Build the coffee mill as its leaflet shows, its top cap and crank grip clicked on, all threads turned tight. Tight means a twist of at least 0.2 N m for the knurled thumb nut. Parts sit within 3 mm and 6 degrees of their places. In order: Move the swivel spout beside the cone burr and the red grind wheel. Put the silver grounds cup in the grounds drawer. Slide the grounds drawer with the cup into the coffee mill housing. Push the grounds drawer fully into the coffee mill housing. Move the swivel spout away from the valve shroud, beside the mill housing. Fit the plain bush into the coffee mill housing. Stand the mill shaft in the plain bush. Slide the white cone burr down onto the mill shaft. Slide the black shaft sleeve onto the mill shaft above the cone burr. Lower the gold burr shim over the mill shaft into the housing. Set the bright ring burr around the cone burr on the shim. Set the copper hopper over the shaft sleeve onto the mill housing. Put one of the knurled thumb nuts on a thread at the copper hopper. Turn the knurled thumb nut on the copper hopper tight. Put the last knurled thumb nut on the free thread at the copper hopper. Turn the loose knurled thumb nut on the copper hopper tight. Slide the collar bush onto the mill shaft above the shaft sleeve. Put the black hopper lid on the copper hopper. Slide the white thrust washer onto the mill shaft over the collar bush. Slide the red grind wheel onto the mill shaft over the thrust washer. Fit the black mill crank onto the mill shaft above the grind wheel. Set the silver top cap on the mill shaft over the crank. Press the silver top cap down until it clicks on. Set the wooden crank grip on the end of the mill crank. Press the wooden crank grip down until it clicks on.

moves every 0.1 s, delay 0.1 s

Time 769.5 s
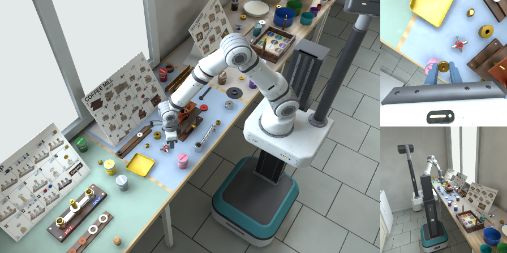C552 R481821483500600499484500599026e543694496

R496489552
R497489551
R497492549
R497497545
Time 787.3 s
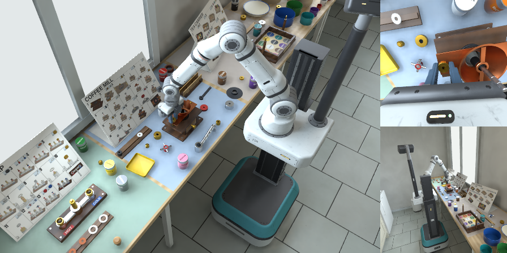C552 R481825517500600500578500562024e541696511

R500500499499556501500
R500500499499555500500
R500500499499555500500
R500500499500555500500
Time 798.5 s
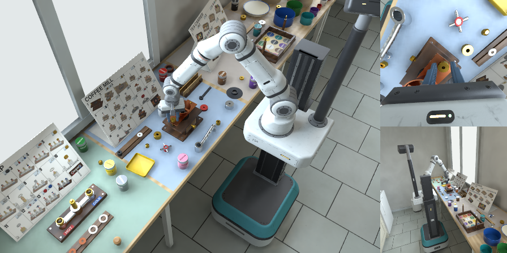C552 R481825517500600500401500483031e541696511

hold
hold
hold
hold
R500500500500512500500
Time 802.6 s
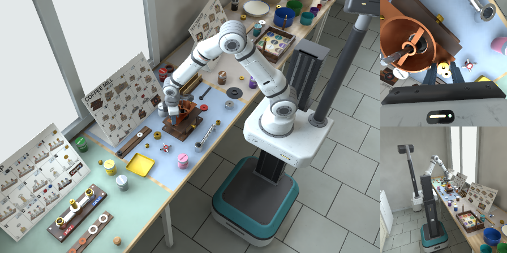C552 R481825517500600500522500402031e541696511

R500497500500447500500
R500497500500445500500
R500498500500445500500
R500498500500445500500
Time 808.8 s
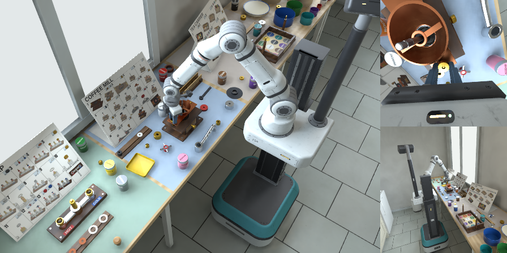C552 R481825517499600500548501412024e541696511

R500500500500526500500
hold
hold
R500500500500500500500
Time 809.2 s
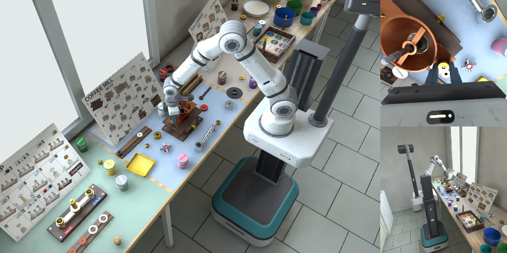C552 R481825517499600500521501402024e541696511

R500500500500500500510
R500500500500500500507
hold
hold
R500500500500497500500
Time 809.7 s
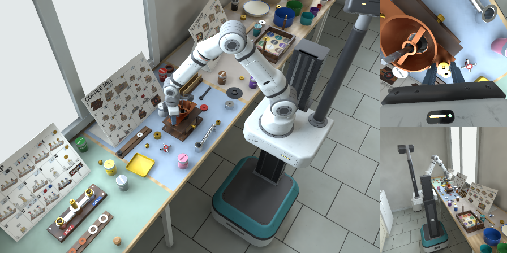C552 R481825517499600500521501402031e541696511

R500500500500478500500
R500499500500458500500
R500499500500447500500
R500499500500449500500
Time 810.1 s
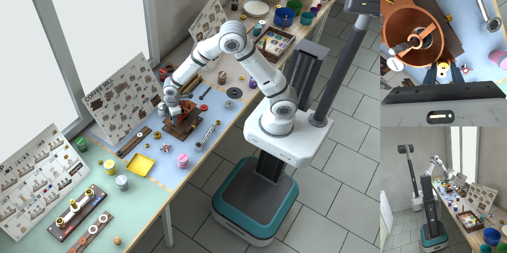C552 R481825517499600500548501412031e541696511

R500500500500467500500
R500500500500487500500
hold
R500500500500500500485
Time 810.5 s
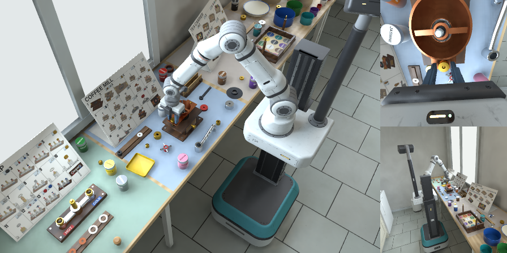C552 R481825517499600500584501445031e541696511

hold
hold
hold
R500500500500503500500
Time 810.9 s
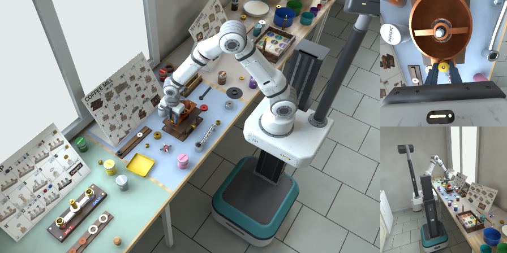C552 R481825517499600500584501445024e541696511

R500500500500517500500
R500500500500530500500
R500500500500525500500
R500500500500511500500
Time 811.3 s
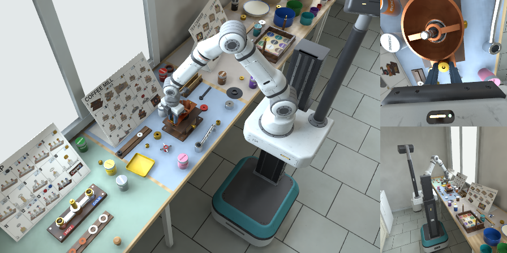C552 R481825517499600500566501425024e541696511

hold
hold
R500500500500517500500
R500500500500532500500
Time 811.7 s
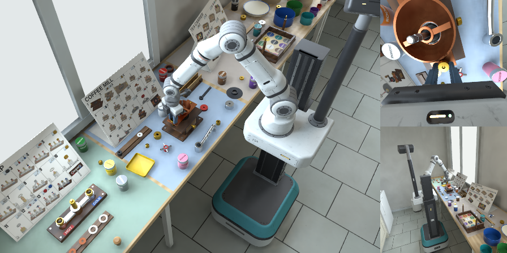C552 R481825517499600500563501422024e541696511

R500500500500526500500
hold
R500500500500502500500
hold
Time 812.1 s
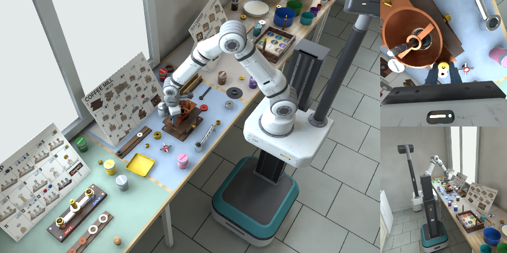C552 R481825517499600500536501407024e541696511

hold
R500500500500500500510
R500500500500500500507
hold
hold
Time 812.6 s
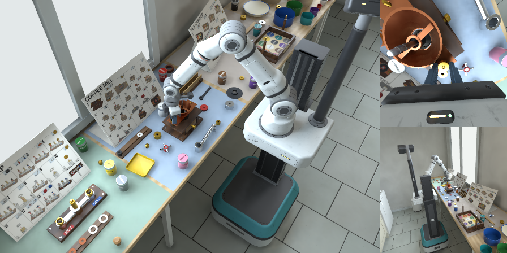C552 R481825517500600501536501407031e541696511

R500500500500496500500
R500500500500478500500
R500500500500459500500
R500499500500448500500
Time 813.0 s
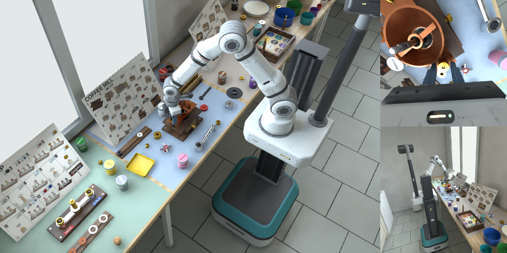C552 R481825517499600500546501411031e541696511

R500499500500449500500
R500500500500466500500
hold
hold
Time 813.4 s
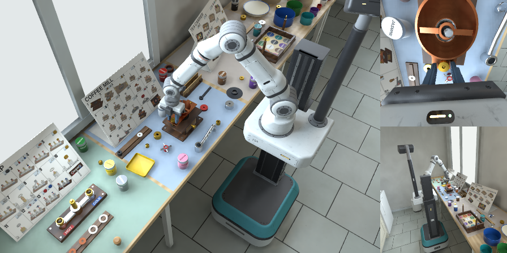C552 R481825517499600500591501459031e541696511

R501499500500500500485
hold
R500500500
hold
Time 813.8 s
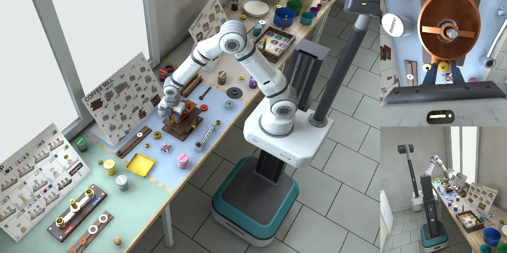C552 R481825517499600500591501459031e541696511

hold
hold
R500500500500503500500
R500500500500518500500
R500501500500531500500
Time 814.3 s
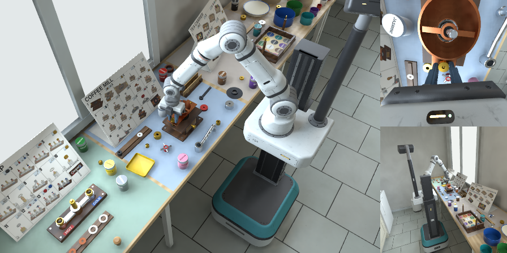C552 R481825517499600500590501456024e541696511

R500501500500525500500
R500501500500511500500
hold
hold
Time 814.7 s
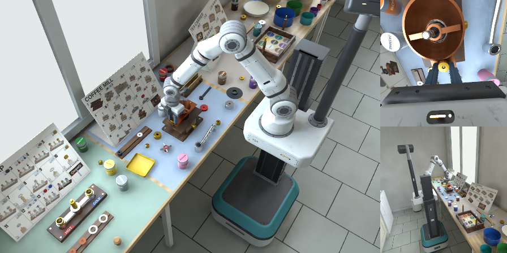C552 R481825517499600500575501434024e541696511

R500501500500502500510
R500501500500502500507
hold
hold
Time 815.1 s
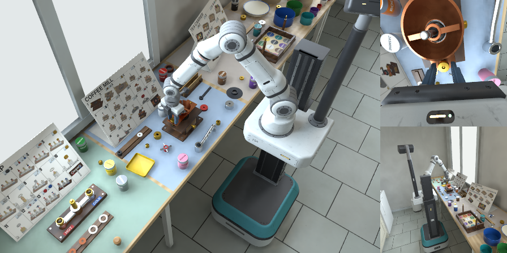C552 R481826517500600500574501433031e541696511

R500499500
hold
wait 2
R500492500
R500481500
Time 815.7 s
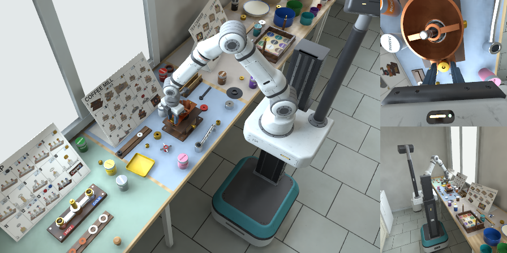C552 R481825517500600500574501433031e541695511

R501465502
R503453504
R507447510499499500500
R511449517499499499509
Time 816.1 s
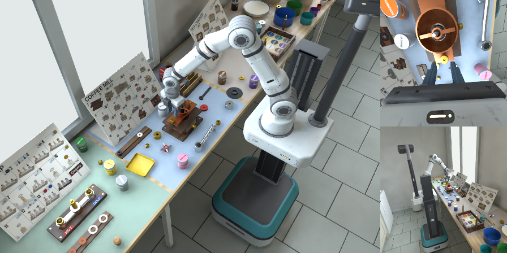C552 R482810518499600500574501433031e548690510

R518460529
R524475539
R529490545500499500500
R531499547
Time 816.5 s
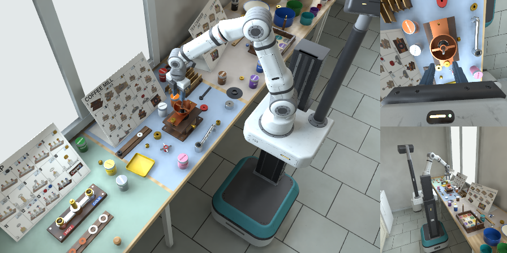C552 R490796531500600499575500433040e562683513

R533504547501498500500
R534506546
R536508544
R536508544500499499500
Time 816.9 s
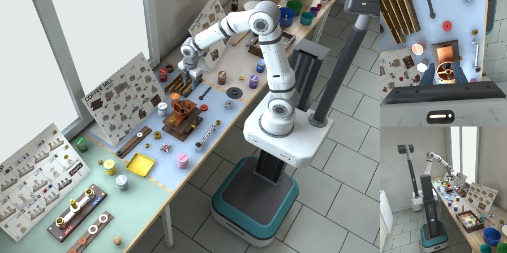C552 R503797550499600500576500435040e569681519

R537509543
R538510542501498500500
R538512541501498500500
R539513541
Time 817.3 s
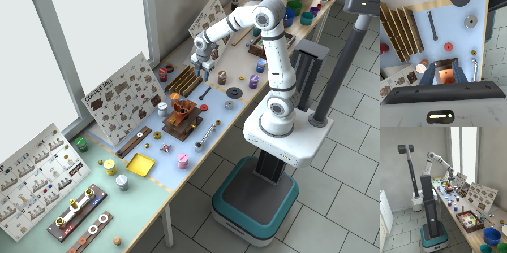C552 R518801567499600500577500437040e573681525

R539515541500499499500
R539516540
R539518538501498500500
R539519538
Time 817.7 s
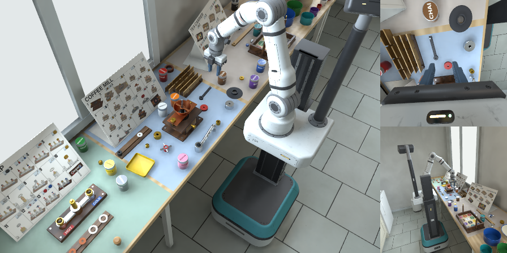C552 R536808586500600499579500438040e577683537

R539520537
R539520536500499499500
R540521535
R542521534501498499500
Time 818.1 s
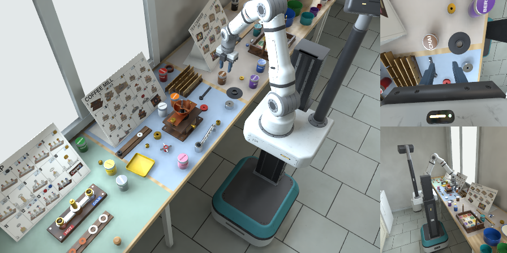C552 R550815599500600499580500439040e579686545

R543521533
R543521531501499500500
R541524529500499500500
R537526526
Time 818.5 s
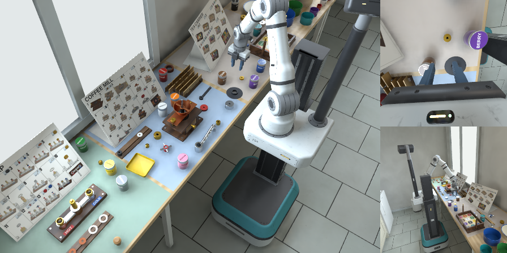C552 R568824613500600500581500441040e585692558

R525524518
R513519510
R504511503
hold
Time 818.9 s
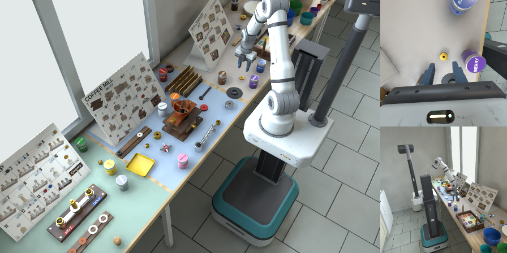C552 R577834619500600499581500441040e589699569

hold
hold
hold
R499506499
R499513498
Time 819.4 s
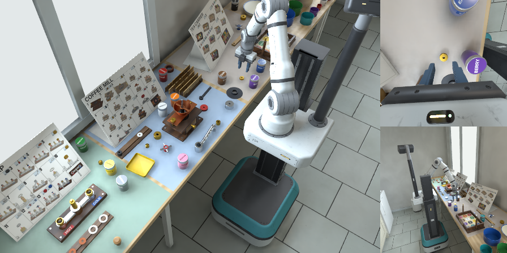C552 R577834619500600500581500441040e589699569

R499524498
R499531498501500500500
R499530499
R499524499
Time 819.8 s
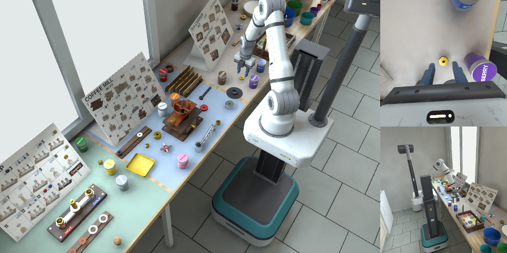C552 R577844619500600500581500441040e588704574

R500517500
R500512500
hold
hold
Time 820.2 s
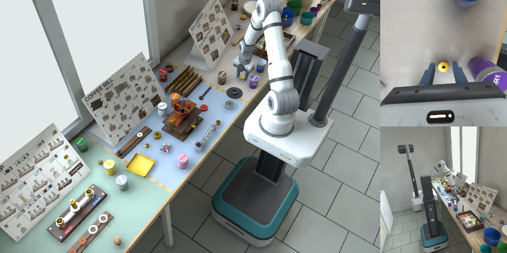C552 R576851619500600500581500441040e587710579

hold
R500500500500500500493
hold
hold
R500500500500500500493
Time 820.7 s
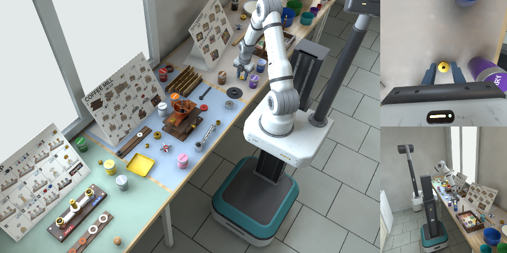C552 R576851619500600500581500441033e587710579

hold
R500500500500500500493
hold
hold
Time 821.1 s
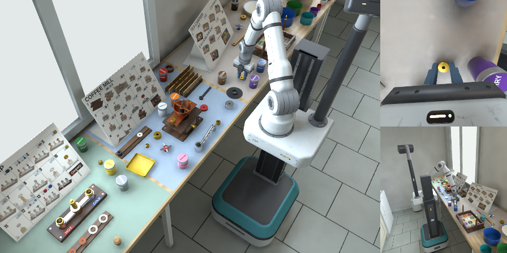C552 R576851619500600500581500441026e587710579

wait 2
R500492499
R500482499
R499466499
R496455496
